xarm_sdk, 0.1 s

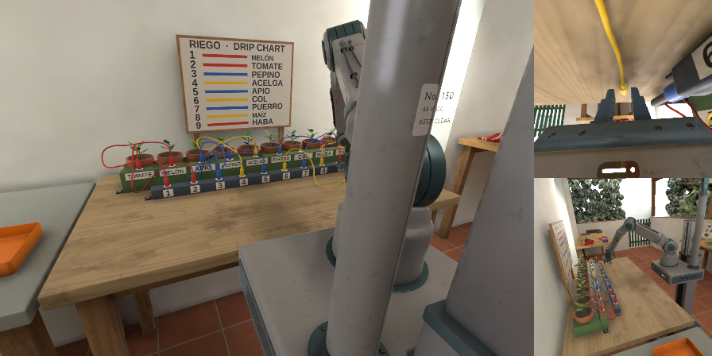R 583 -420 23, 18 -69 -71, 97 25 0, 24. Base. Camera -228 299 367, 88 -30 -36, -32 -95 1
arm.set_servo_cartesian([583.3, -420.1, 23.2, -179.9, 45.1, 104.7])
arm.set_gripper_position(189)
base.move(0.0, 0.0, 0.0)

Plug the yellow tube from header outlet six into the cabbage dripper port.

arm.set_servo_cartesian([584.8, -421.4, 16.1, -179.9, 45.2, 104.9])
base.move(-0.1, 0.0, 0.0)
